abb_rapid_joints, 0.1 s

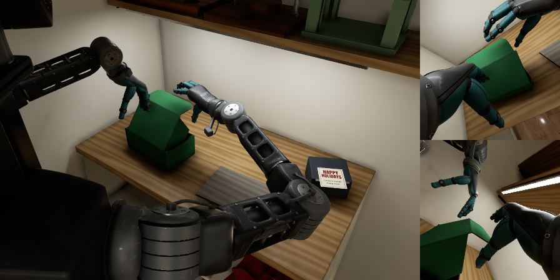R joints 54 53 -54 89 134 -19 -70, 691 -195 201, 58 50 -64, 40 51 76, 96, tips 16 -12 123, 21 105 124, 4 106 125, -13 107 121. L joints 93 8 -81 59 80 -77 21, 643 -34 199, -22 10 -97, -83 49 24, 96, tips 15 12 123, 21 -104 125, 4 -106 125, -12 -107 122. Torso joints 426. Base. Camera -278 -326 778, 80 4 -60, 5 -100 0
T_ROB_R: MoveAbsJ [54.0,53.4,-53.7,88.7,134.2,-19.4,-69.8], vmax, fine, tool0;
T_ROB_R: g_MoveTo 96.0;
T_ROB_R: Set_thumb [15.6,-11.6,122.6];
T_ROB_R: Set_index [21.2,105.1,124.4];
T_ROB_R: Set_middle [4.0,106.3,125.4];
T_ROB_R: Set_ring [-12.6,106.9,121.4];
T_ROB_L: MoveAbsJ [92.7,7.7,-81.2,58.9,80.5,-77.2,21.4], vmax, fine, tool0;
T_ROB_L: g_MoveTo 96.0;
T_ROB_L: Set_thumb [14.8,11.8,122.9];
T_ROB_L: Set_index [20.6,-103.8,124.9];
T_ROB_L: Set_middle [4.0,-106.2,125.2];
T_ROB_L: Set_ring [-12.2,-107.2,122.0];
Set_torso [425.7];
Set_base [0.0,0.0,0.0];

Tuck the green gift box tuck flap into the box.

T_ROB_R: MoveAbsJ [64.4,54.8,-63.8,85.2,131.5,-25.6,-59.5], vmax, fine, tool0;
T_ROB_R: g_MoveTo 95.8;
T_ROB_R: Set_thumb [14.7,-12.5,123.4];
T_ROB_R: Set_index [21.2,105.9,124.1];
T_ROB_R: Set_middle [4.0,105.6,125.4];
T_ROB_R: Set_ring [-13.1,106.3,122.1];
T_ROB_L: MoveAbsJ [92.6,7.6,-81.3,58.7,80.4,-77.1,21.3], vmax, fine, tool0;
T_ROB_L: Set_thumb [14.9,11.9,122.8];
T_ROB_L: Set_index [20.7,-105.4,123.8];
T_ROB_L: Set_middle [4.3,-106.0,124.8];
T_ROB_L: Set_ring [-12.5,-106.3,121.2];
Set_torso [426.8];
